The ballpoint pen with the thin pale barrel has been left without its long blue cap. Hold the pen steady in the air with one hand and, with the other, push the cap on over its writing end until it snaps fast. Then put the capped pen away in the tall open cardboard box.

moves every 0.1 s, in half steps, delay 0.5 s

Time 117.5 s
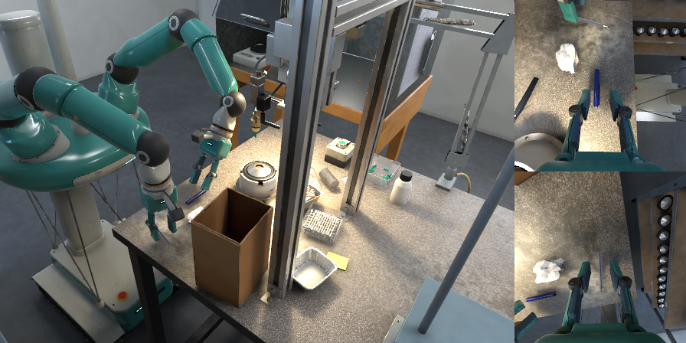C538 R450671414500600500421500439033e386595443 L468670459463581454422500563032e452586537

R498506501 L498506501
R498506501 L498506501
R500506500 L498506501
R500504500 L498504501
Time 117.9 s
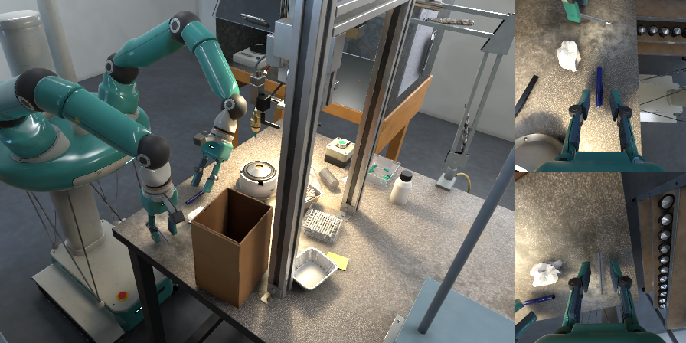C538 R450673414500600500420500440033e386596443 L468672459464581454422500562032e453588536

R499504503 L498504501
R499504503 L498504501
R499504503 L499504503
R500498500500500500500 L500498500
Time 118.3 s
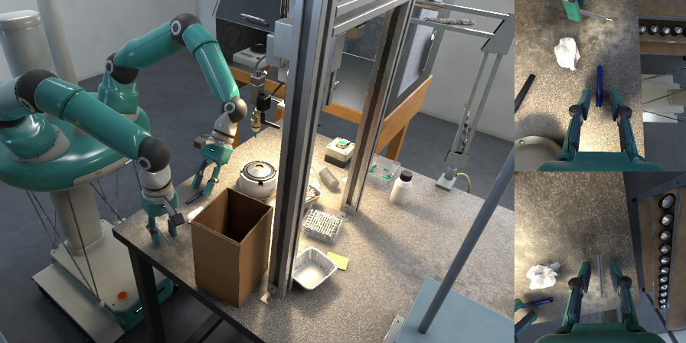C538 R450675414500600500420500440033e387596443 L468674459464581454422500562032e454589536

R498498501
hold
hold
hold
